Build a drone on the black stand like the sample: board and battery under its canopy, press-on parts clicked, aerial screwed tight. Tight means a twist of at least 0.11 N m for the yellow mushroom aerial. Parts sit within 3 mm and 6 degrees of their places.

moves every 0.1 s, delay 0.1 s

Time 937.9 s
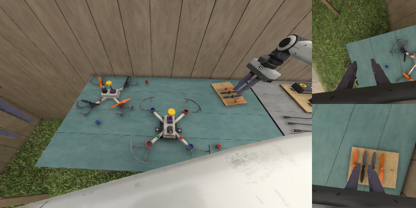C553 R620616358476597496486500599024e623542287 L390583287500600500516500599044e365537219

R500513500
R500516500
R500516500
R500514500
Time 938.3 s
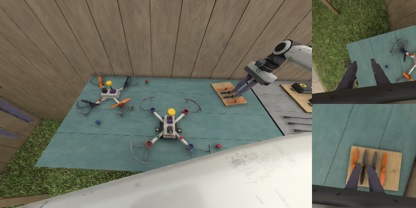C553 R620621358476597496485500599024e622543287 L390583287500600500516500599044e365537219

R500512500
R500507500
R500502500
hold
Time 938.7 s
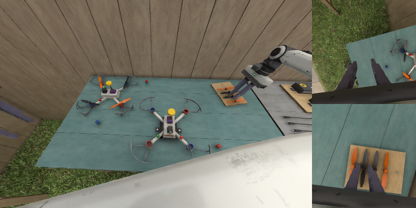C553 R620625358476597496485500599024e622545288 L390583287500600500516500599044e365537220

R500499500501499500476
hold
R501500500500500500500
hold
hold
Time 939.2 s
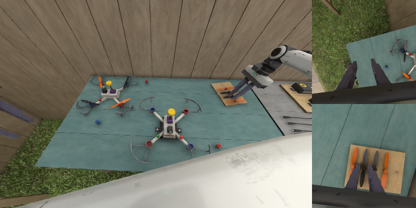C553 R620625358476597497484500599022e622545288 L390583287500600500516500599044e365537220

hold
hold
hold
R499488498
R498477494500499500500
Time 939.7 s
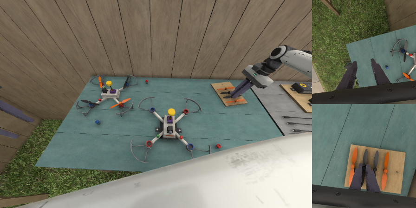C553 R620625358476597496485500599012e622545288 L390583287500600500516500599044e365537220

R493475478500495500500
R487480461500491500500
R483487449499489501500
R480492443499489501500
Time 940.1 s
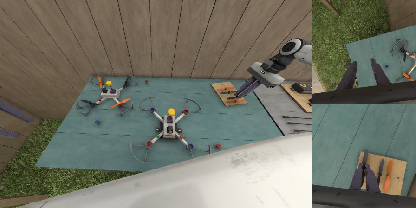C553 R616615346478597495476499597012e629540277 L390583287500600500516500599044e365537220

R479495441499489501500
R480495440499489501500
R480495441499489501500e509489456
R480496441499489501500e505492456
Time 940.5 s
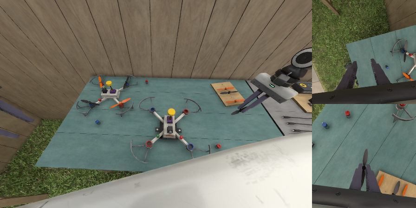C553 R607612320479597491460499592012e636534256 L390583287500600500516500599044e365537220

R480496442499489501500
R480495441498489501500
R480495440498489501500
R480496442499489501500
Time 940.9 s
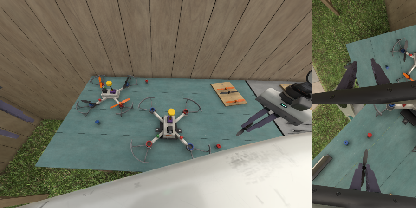C553 R598610295480597488446500584012e637529237 L390583287500600500517500599044e365537220

R482501447499489501500e492491460
R485505455499490500500e491494470
R491508472499494500500 Le499498500
R496510488499497501500
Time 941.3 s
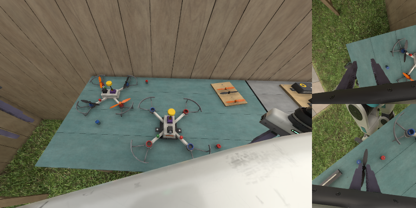C553 R591611274483597485434500575012e634525220 L390583287500600500517500599044e365537220

R499509496
R500506498
R499503498
R499502499
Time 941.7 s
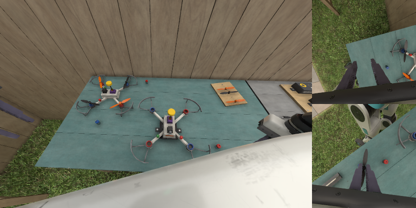C553 R591614272482597484433500574012e633524219 L390583287500600500516500599044e365536219

R500501500
hold
hold
R504504496
R507509494500500499500
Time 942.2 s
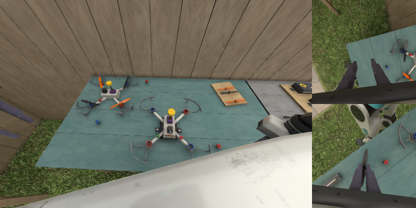C553 R591615272482597484433500574012e633524219 L390583287500600500516500599044e365536219

R506509495
R503506497
R502505499
R501505499
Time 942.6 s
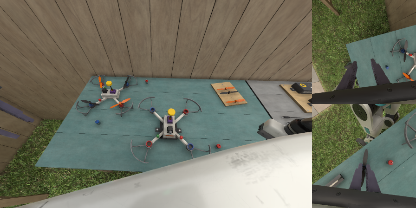C553 R593618270483597484433500574012e632523218 L390583287500600500516500599044e365536219

R500506500e501505502
R500507500
hold
hold
